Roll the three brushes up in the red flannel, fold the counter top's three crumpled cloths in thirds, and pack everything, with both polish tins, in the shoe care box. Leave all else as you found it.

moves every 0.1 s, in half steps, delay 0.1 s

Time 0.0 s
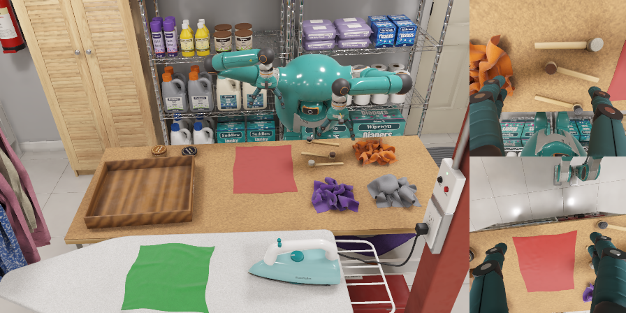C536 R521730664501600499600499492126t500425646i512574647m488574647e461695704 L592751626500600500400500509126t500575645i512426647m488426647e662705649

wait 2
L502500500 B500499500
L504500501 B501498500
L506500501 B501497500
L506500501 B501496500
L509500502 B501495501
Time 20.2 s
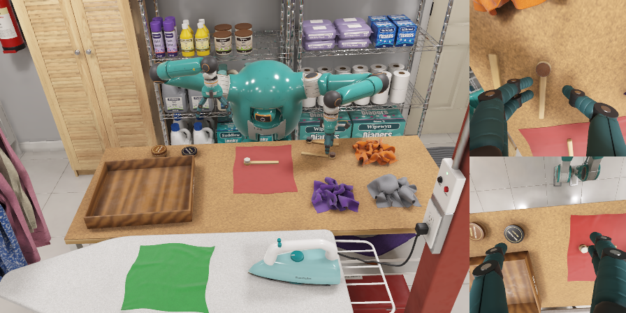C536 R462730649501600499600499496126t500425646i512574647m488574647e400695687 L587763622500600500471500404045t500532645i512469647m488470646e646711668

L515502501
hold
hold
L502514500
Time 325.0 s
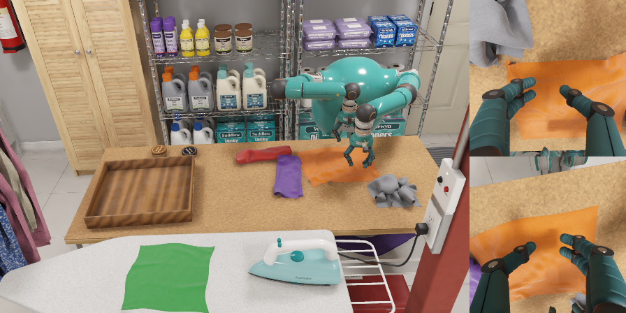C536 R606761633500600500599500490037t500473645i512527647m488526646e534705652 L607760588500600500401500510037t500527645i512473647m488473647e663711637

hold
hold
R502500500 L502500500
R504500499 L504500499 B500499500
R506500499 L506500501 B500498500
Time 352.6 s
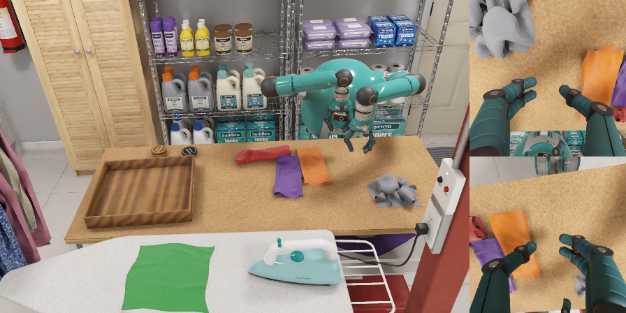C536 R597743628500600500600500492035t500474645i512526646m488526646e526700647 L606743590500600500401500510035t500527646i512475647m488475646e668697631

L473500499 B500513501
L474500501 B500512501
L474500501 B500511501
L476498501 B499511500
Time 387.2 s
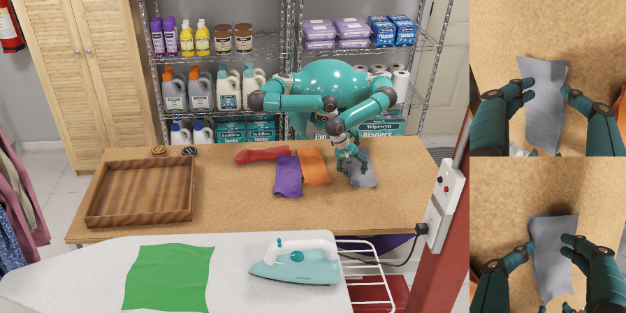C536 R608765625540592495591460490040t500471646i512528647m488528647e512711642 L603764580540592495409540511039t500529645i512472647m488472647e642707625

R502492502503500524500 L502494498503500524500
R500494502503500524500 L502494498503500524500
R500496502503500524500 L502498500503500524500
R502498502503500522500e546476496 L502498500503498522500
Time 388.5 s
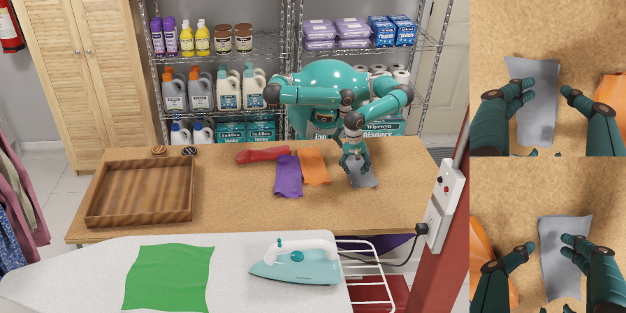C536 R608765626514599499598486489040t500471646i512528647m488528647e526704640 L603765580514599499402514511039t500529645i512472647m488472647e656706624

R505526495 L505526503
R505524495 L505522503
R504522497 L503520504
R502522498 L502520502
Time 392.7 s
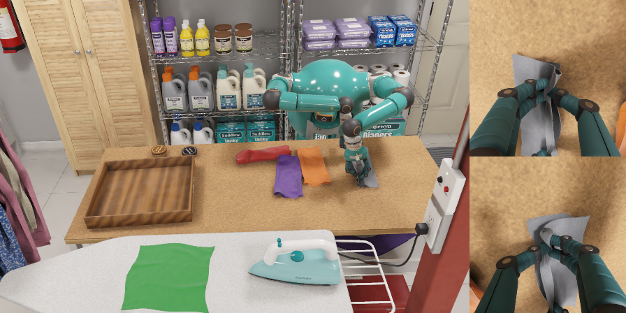C536 R613769624524597497597476489000t500495642i512508644m488508644e525709638 L608769580524597497404524511000t500506643i512494644m488494644e656708624

R504484499 L504482499
R502488500 L502488500
R500496500
hold
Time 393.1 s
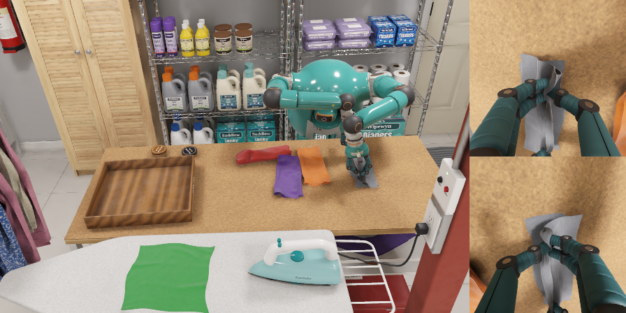C536 R614767624524597497597476489000t500495642i512508644m488508644e526708638 L608767580524597497404524511000t500506643i512494644m488494644e656706624

hold
hold
R494506501500500490500 L494506501500500490500
R488512502498500480500 L488512500498500480500
R482514502497500476500 L484514501497500476500
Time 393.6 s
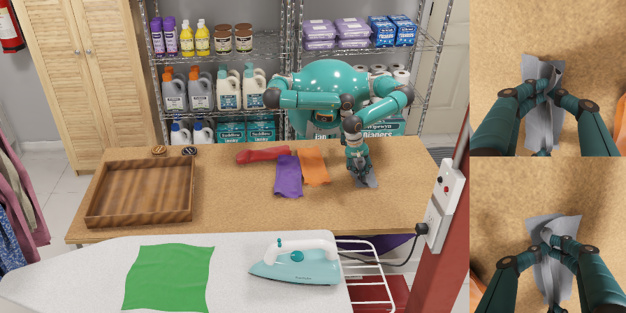C536 R614768624528596497595471489000t500495642i512508644m488508644e521711639 L608767580529596497405529511000t500506643i512494644m488494644e651707624

R486512503497500476500 L488512500497500478500
R493512504498500480500 L492514502498500480500
R494514501498500482500m500487494 L494514501498500480500
R494514501498500482500 L494514499498500480500
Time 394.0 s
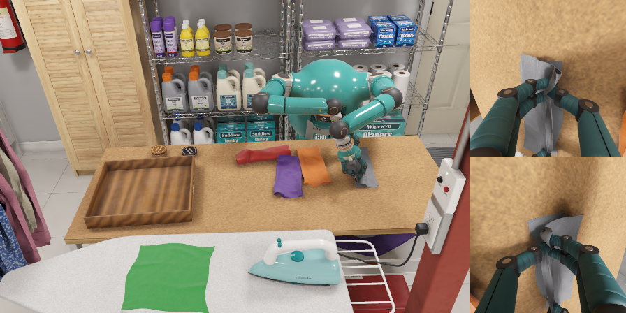C536 R611770625544590495589456490000t500495642i512508644m488508644e510717641 L606770581544590495411544510000t500506643i512494644m488495644e641710625

R494512501498500482500m500487495e466518511 L494512499499500484500
R496506503t500509496i500491497m500492497 L496504501498500490500t500490495i500508497m500508497
R496498503499500496500t500497501i500501500m500501500 L498498500t500501500i500498500m500498500
R498496500t500488503i500508502m500509502 L498494500t500511502i500490502m500490502
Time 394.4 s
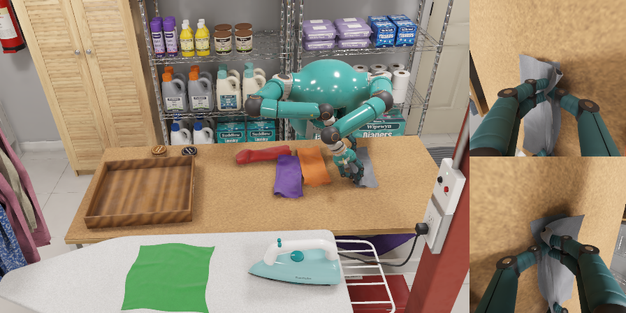C536 R610772625553585494584447491000t500495642i512508645m488508645e505719643 L605772581553585494416553509000t500506643i512494644m488494645e636712626

R498496500t500488503m500508502 L496494501t500510503i500491502
R498494500t500485503i500512502m500512502 Lt500515503i500487502m500486502
R498494498t500493501i500506501m500506501 L498496500t500506501i500494501m500494501
R498494498t500493500i500507500m500507500 L498494500t500508500i500492500m500492500
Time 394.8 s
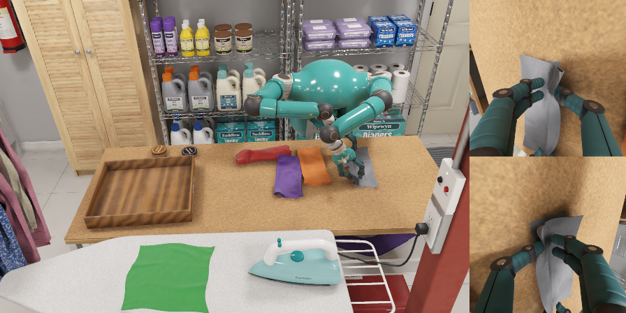C536 R610771625553585494584447491018t500482645i512517647m488517647e505719643 L605771581552585494416553509018t500518646i512484646m488483646e635712626

R498494500t500497500 L498494500t500503500i500496500m500497500
R498496500t500494500i500506500m500506500 L498496500t500506500i500493500m500494500
R498496500t500496500i500504500m500504500 L498496500i500496500m500496500
R498494500t500494500i500506500m500506500 L498496500t500506500i500494500m500493500
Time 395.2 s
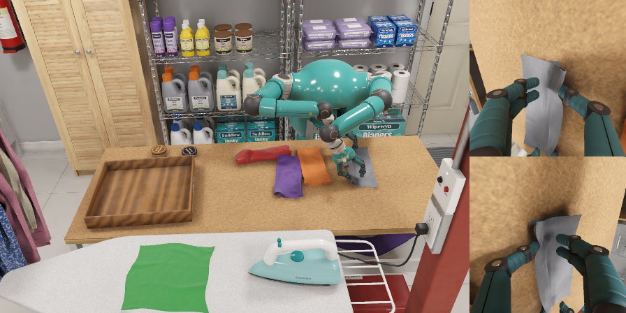C536 R609770625553585494584447491030t500476645i512523647m488523647e504718643 L604770581552585494416553509029t500524646i512477647m488478647e635711626

R498492500500500502500t500497500i500504500m500504500 L498492500500500502500t500503500i500497500m500496500
R496484501502500510500t500494500i500507500m500506500 L496484501502500510500t500506500i500494500m500494500
R496474501502500518500i500505500 L498474500502500518500i500495500
R500472500503500522500 L500472500503500522500
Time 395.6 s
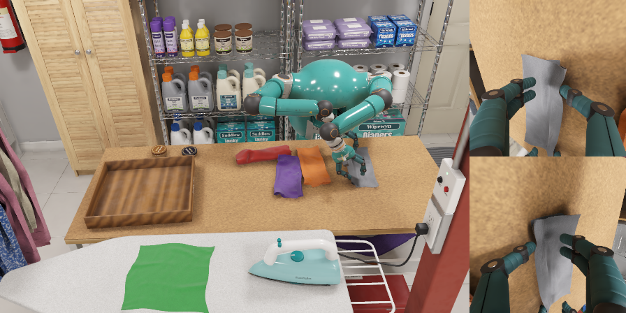C536 R608767625549587495587451490041t500470645i512528647m488528647e507715643 L603767581548587495413548510040t500529646i512472647m488472647e638709626

R502476500503500524500m500502500 L502476500503500524500m500498500
R508482498503500524500 L508482498503500522500e549478500
R516486499503500522500 L516486497503500522500
R528488498502500520500 L528488496503500522500
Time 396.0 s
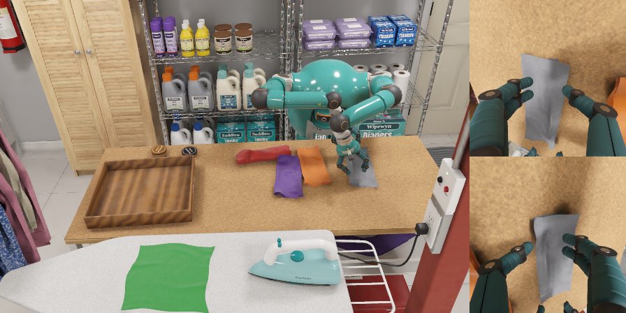C536 R610762625531595496594469489046t500468645i512531647m488531647e517708641 L604762581531595497406531511045t500532646i512469647m488469647e648704626

R536490495503500522500 L536490497503500522500
R540492494503500522500 L540494496502500520500
R540494496503500522500 L540496496502500520500
R536498495503500522500 L538498496503500522500
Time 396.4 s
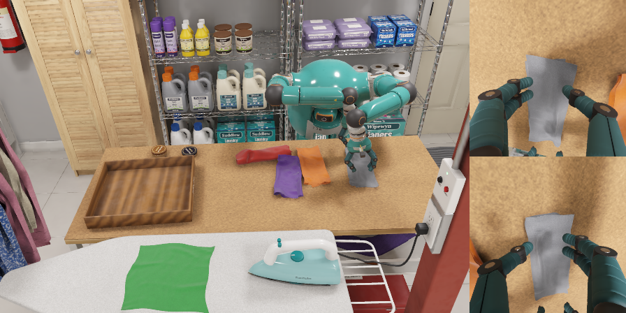C536 R617760624515599498598485489046t500468645i512531647m488531647e535704639 L612760580515599498402516511045t500532646i512469647m488469647e663704626

R536500495503500522500e580484504 L536500497503500524500
R538504494503500522500 L536506497503500524500
R538506494503500522500 L536506495503500522500
R538510496503500522500 L536510495503500522500
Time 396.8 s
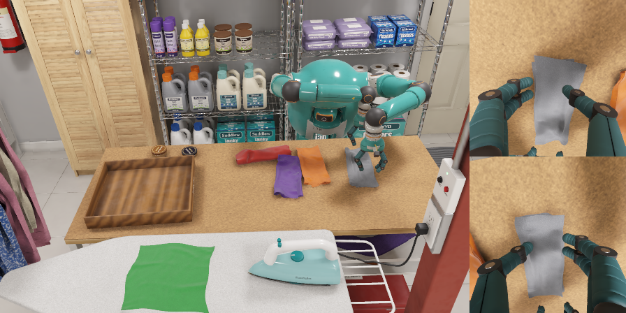C536 R624761623500600500599500489046t500468645i512531647m488531647e553702640 L619761579500600500401500511045t500532646i512469647m488469647e678706627

R536510497502500520500 L532510497503500522500
R522506497500500512500 L520508498
L506502499501500504500
hold
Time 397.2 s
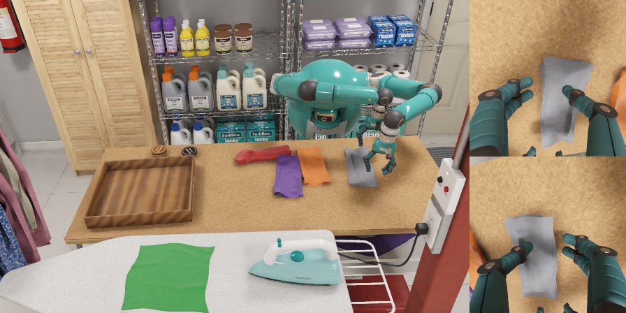C536 R630762622488599501599512489046t500468645i512531647m488531647e564703642 L624762578488599501401488511046t500532646i512469647m488469647e685708629

R500500500500500500500
hold
hold
R496510499t500504500i500496500m500496500 L496510503t500496500i500504500m500504500
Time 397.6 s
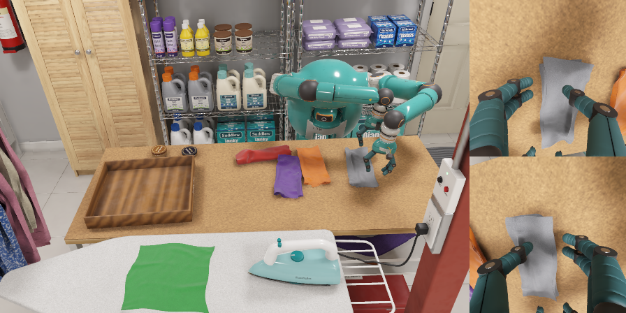C536 R630762622488599502599512489046t500468645i512531647m488531647e564704642 L624762578488599501401488511046t500532646i512469647m488469647e685708629

R494520499t500505499i500496499m500496499 L493520504t500495499i500503499m500503499
R494526499t500503500i500497500m500497500 L490524502t500497500i500503500m500503500
R496524499t500505499i500496499m500496499 L492524502t500495499i500504500m500504500
R496522501t500510497i500492498m500492498 L496524503t500490498i500508499m500508499
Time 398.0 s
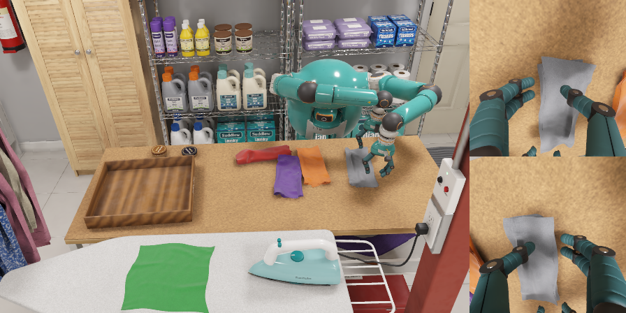C536 R629767622488599501599512489038t500472645i512527646m488527646e563706640 L622767579488599501401488511038t500528645i512472646m488473646e685710628

R498522500t500502500i500498500m500498500 L498522502t500501500i500501500m500501500
R500522500t500497501i500502501m500502501e500502500 L498520500
R500522500e500502500 L500520500t500506501m500496501
R500520500e502508498 L500520500
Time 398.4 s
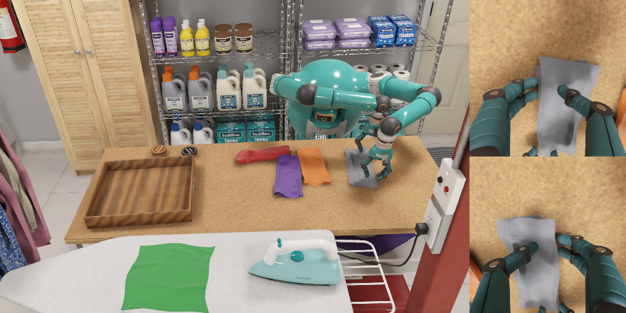C536 R628772622488599501599512489035t500473645i512526646m488526647e563707640 L622772579488599501401488511036t500527645i512474646m488474646e685712628

R500518500t500500501i500499500m500499500 L500518500m500499500
R498512500500500502500t500504499i500497499m500496499 L498512500500500502500t500497500i500502500m500503500
R496506501501500506500t500508498i500494499m500494499 L498506500501500506500t500492498i500506499m500506499
R496504501502500508500t500513496i500490498m500489498 L496506501502500508500t500486496i500511498m500512498
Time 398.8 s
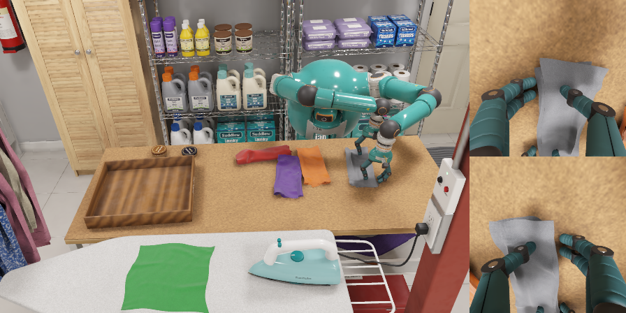C536 R628774622487599501599513489034t500474645i512526646m488526646e564708640 L622773579487599501401487511036t500527645i512474646m488474646e686713628

R494504499501500506500t500512497i500490498m500489498 L494506501501500506500t500485495i500512497m500513497
R494502499501500506500t500515495i500487497m500486497 L492506502501500506500t500484494i500514496m500516496
R494500501501500506500t500509498i500491498m500491498 L494502499501500506500t500490498i500509498m500510498
R498500500501500506500t500504499i500495499m500495499 L498500500499500506500t500497501i500504500m500505500
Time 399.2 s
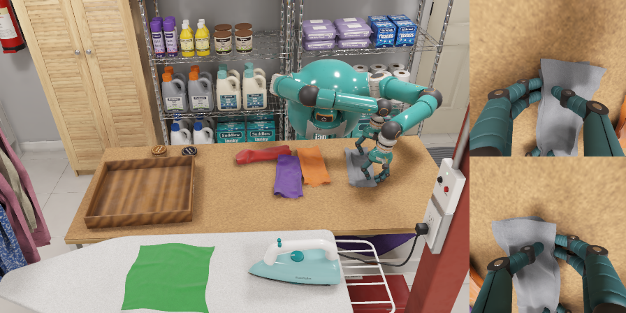C536 R627774622483598502598517489007t500490641i512513644m488513644e565709640 L621774579483598502402483511005t500510640i512488643m488487643e687714628

R498500500499500506500t500500501i500498500m500498500 L498500500499500506500t500498501i500503500m500504500
R496500501499500506500t500499502i500499501m500499501 L496500501501500506500i500503500
R496500501501500506500t500501501i500498501m500498501 L496500499501500506500t500497500i500504500m500504500
R496502501501500506500t500504499i500496499m500495499 L496502499501500506500e505498503
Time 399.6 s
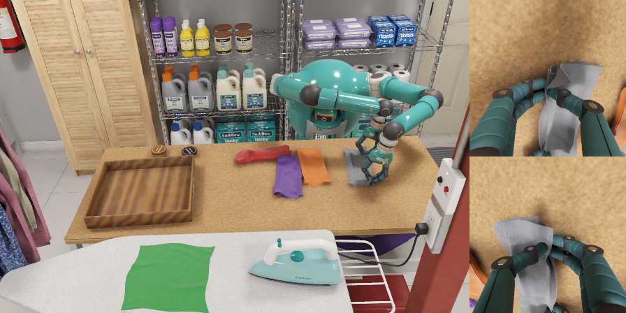C536 R626774622478598502597522489003t500491642i512511644m488511644e567709641 L620774579479598503403478511001t500508641i512490644m488490644e688715628

R498502500501500506500t500507497i500494498m500493498 L498502500501500506500t500496499i500505499m500505499
R498502500501500506500t500507498i500493498m500493498 L498502500501500506500t500493498i500507498m500507498
R498502500501500506500t500508497i500493498m500493498 L496504501501500506500t500490496i500509497m500509497
R498502498501500506500t500511495i500491497m500490496 L496504499499500506500t500488495i500510496m500511496
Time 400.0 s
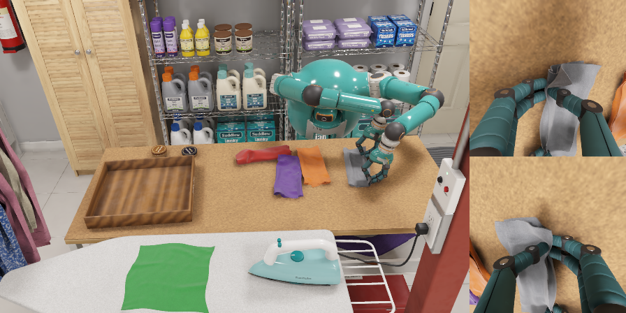C536 R626775623474597503596526489000t500493642i512508644m488508644e569710641 L620774579474597503404474511000t500508642i512491644m488490645e689715629

R498502500501500506500t500513494i500490496m500488495 L496506501499500506500t500487493i500512495m500513495
R500502500499500506500t500514493i500489496m500487495 L498506500501500506500t500485492i500513494m500514494
R500500500t500515492i500489495
R498500500500500502500i500488495m500487494 L498504500500500502500
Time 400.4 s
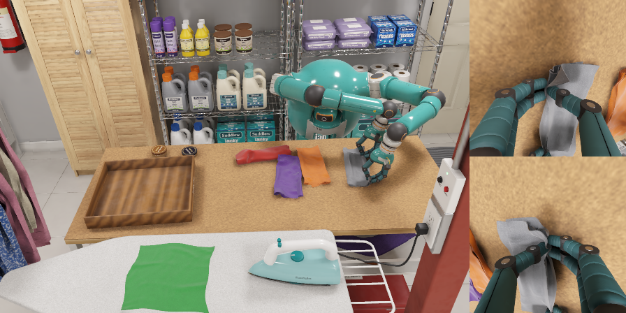C536 R626775623470595503595530489000t500494642i512507644m488508645e572710642 L619774579470595503405470511000t500507642i512491644m488491645e691716629

Rm500487494 L498504500500500502500
R500502500t500515492
hold
hold
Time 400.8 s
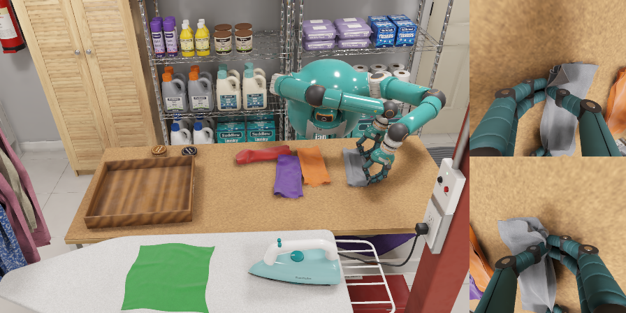C536 R626775623469595503595531489000t500494642i512506644m488507645e572710642 L619774580469595504406469511000t500507642i512491644m488491645e691716629

R498492500m500486494 L496496501
R498484500i500488494 L496488499
R496480501 L496480499
R496480501t500516492 L496478501
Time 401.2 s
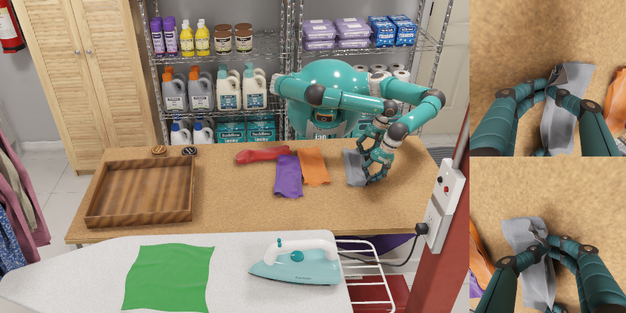C536 R625772623470595503595531489000t500494642i512506644m488507645e571709642 L618771580469595504406469511000t500507642i512491644m488490645e691715629

R496480501 L496480501
R496480501 L498480498
R498480500t500516491i500487494 L498480498
R498480500m500486493 L496482501
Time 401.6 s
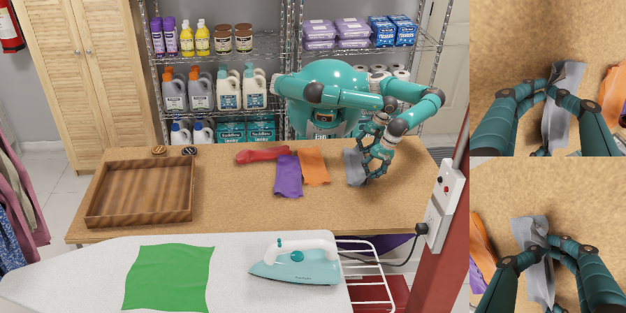C536 R624767623470595503595531489000t500494643i512507644m488507645e570707643 L618767580469595504406469511000t500507642i512491644m488490645e690714629

R498488500 L498488500
hold
hold
R500500500
hold
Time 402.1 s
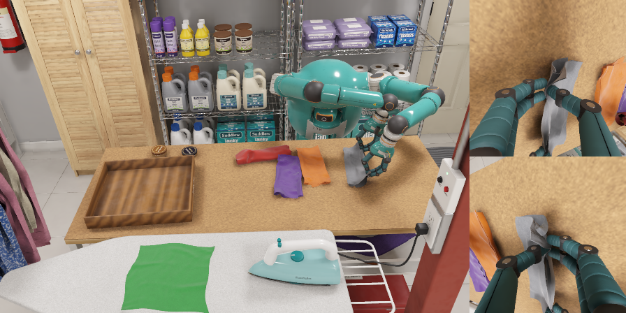C536 R624766623470595503595531489000t500494643i512507645m488507645e570706643 L618766580469595504406469511000t500507642i512491644m488490645e690713629

hold
R492490502500500498500 L492490500500500498500
R486480501499500496500 L486480501499500496500
R482474502499500494500e471478498 L482474502499500494500
R480474504501500494500e467476499 L480474502500500492500
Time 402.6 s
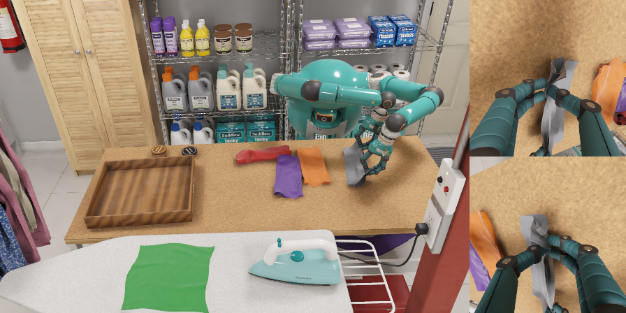C536 R622763623472596503595528489000t500494643i512507645m488507645e566703642 L615762580472596503405472511000t500507642i512491644m488490645e687711629

R478472503501500494500 L480474502501500494500
R478472503499500494500 L480474502499500494500
R478474503499500496500 L480474502497498495500
R478472503499500496500 L476472503493498497500
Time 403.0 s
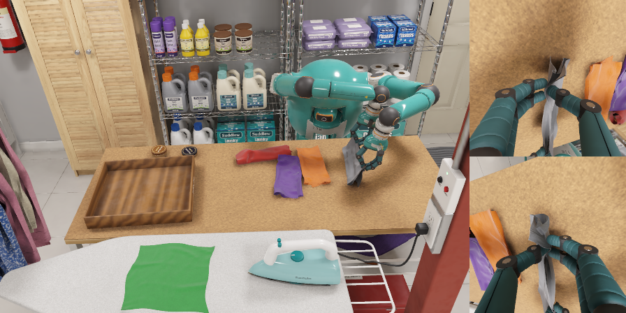C536 R616756624476597502597524489000t500494643i512507645m488507645e558699642 L610756580477597501403477511000t500507642i512491644m488490645e681708628

R474472503 L476472503494498499500
R472472504500500498500 L474472503493500497500i500513494
R472470504501500496500 L474470501493500497500
R472470504 L474468501493498497500
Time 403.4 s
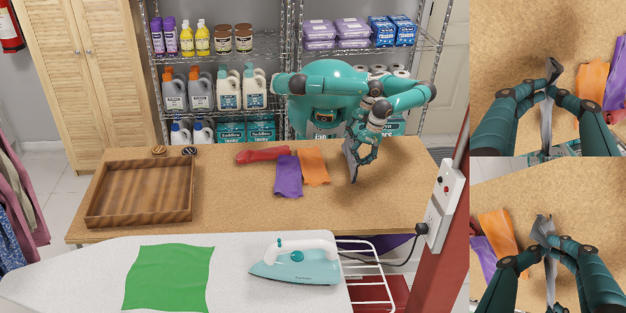C536 R611750624479598502597521489000t500494643i512507645m488507645e551695642 L606750581478597497403478511000t500507642i512491644m488490645e677704628

R470470504 L472468504494498499500e478476505
R470468504e471478510 L472468504494498501500
R470466504500500500500 L470468504494498501500
R468466505 L468466505494498501500
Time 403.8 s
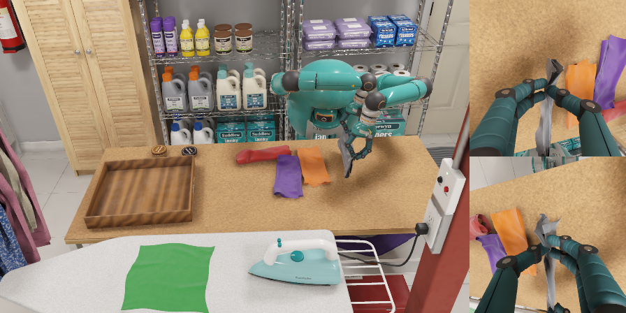C536 R605743625479598502597521489000t500494643i512507645m488507645e544691644 L599743582478597492403479511000t500507642i512492644m488490645e673699629

R466466505 L470466504494500501500
R468466505 L470466504494500501500
R480480504 L482480502
L494492501
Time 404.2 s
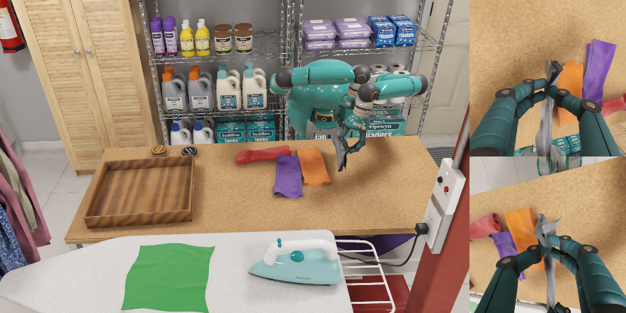C536 R598737626480598502597521489000t500494643i512507645m488507645e539689645 L593737583478597489403479511000t500507642i512491644m488490645e668696629

hold
R502500500
hold
hold
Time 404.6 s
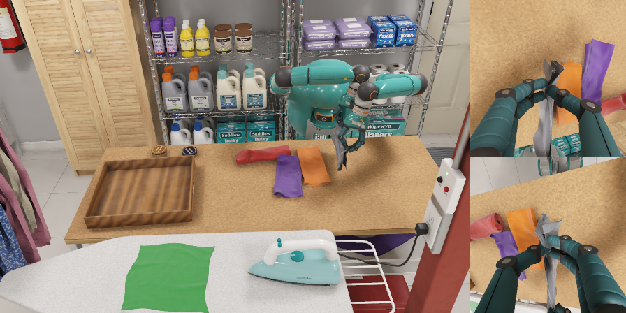C536 R599737626479598503597521489000t500494643i512507645m488507645e539689645 L594737583478597489403479511000t500507642i512492644m488490645e668696629

hold
hold
hold
hold
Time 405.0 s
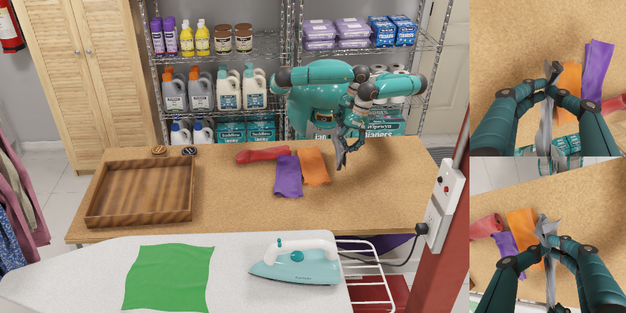C536 R599737626479598502597521489000t500494643i512507645m488507645e539689645 L594737583478597489403479511000t500507642i512492644m488490645e668696629

hold
hold
hold
hold
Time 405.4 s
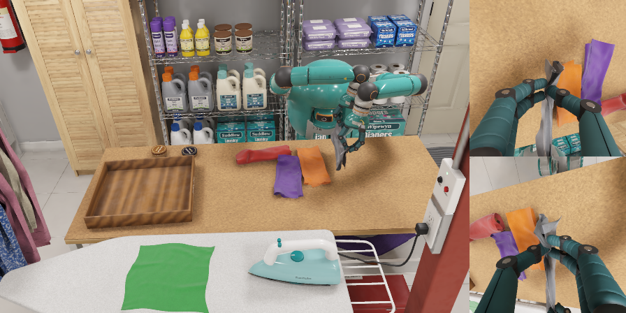C536 R599737626479598502597521489000t500494643i512507645m488507645e539689645 L594737583478597489403479511000t500507642i512491644m488490645e668696629

hold
hold
hold
hold
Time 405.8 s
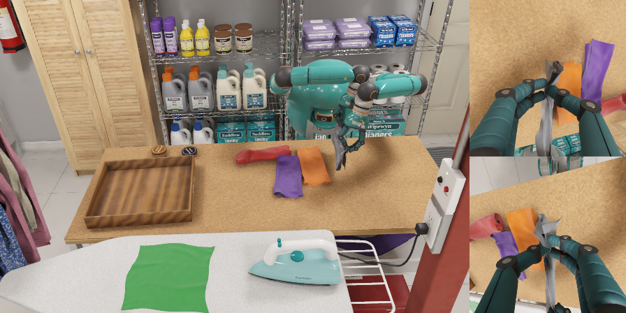C536 R599737626479598502597521489000t500494643i512507645m488507645e539689645 L594737583478597489403479511000t500507642i512492644m488490645e668696629

hold
hold
hold
hold
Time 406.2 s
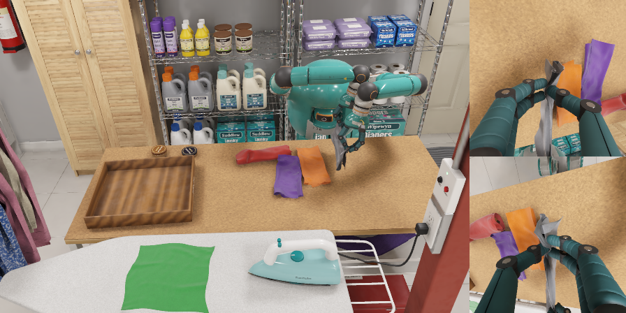C536 R599737626479598502597521489000t500494643i512507645m488507645e539689645 L594737583478597489403479511000t500507642i512492644m488490645e668696629

hold
hold
R491492496500500502500 L491492494498500502500
R480484490501500506500 L479484488499498504500
R475480487499500506500 L474482485497498507500
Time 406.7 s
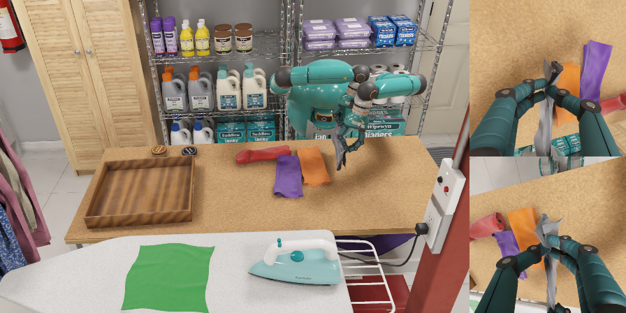C536 R597735625477597503597523489000t500494643i512507645m488507645e538688646 L592735582476596488403477511000t500507642i512492644m488490645e666696629

R475480487499500506500 L474482485497500507500
R475480487501500506500 L477480486497500507500
R477482488501500506500 L479482488497498507500
R486490493 L486490491
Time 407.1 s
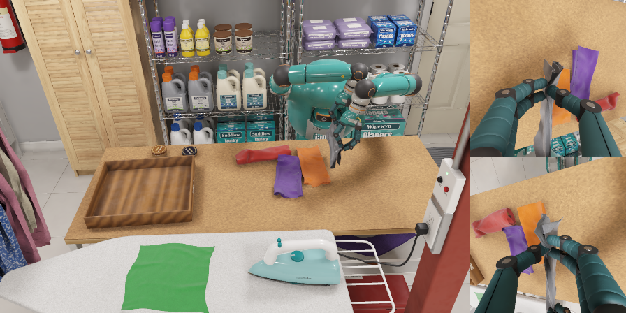C536 R591731622473596503596527489000t500494643i512507645m488507645e537687646 L586731579471595486404473511000t500507642i512492644m488490645e662696629

R496496499500500502500
hold
hold
hold
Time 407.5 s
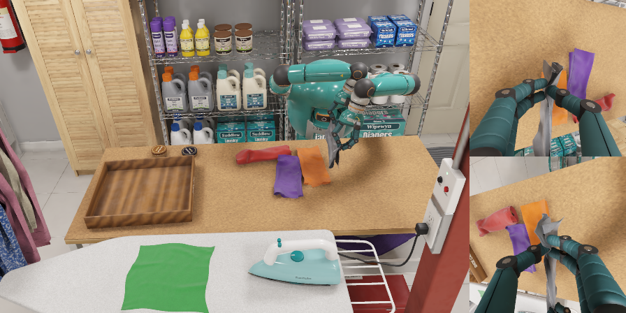C536 R591730621473596503596528489000t500494643i512507645m488507645e537687647 L585731578471595486405472510000t500507642i512492644m488490645e661696629

hold
hold
hold
hold
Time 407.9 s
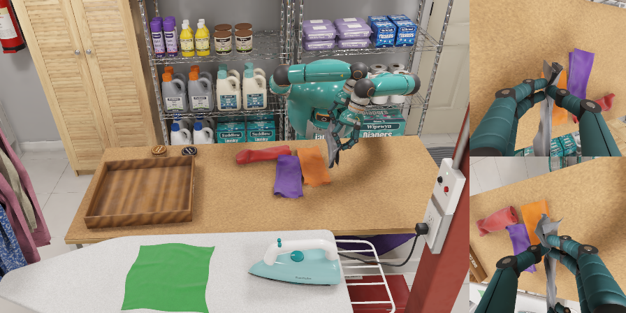C536 R591730621473596503596528489000t500494643i512507645m488507645e537687647 L585731578471595486405472510000t500507642i512492644m488490645e661696629

B500498500
B500496500
B500494500
L500500500 B501493501
